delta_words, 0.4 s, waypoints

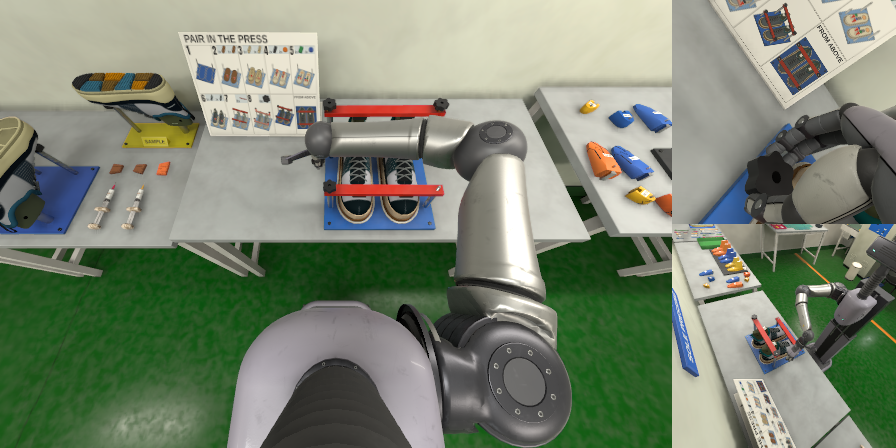R -55 527 442, 0 100 1, -12 -1 99, 29, tips 12 17 104, 20 59 106, 5 59 106, -8 34 51. Base. Head 0 66. Camera 1447, 0 91 41, 100 0 0

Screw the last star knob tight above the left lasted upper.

R right 109 up 75 near 31 ccw 20 close 15t502521494i499490498m500489497r500501497 B500500500 E500500
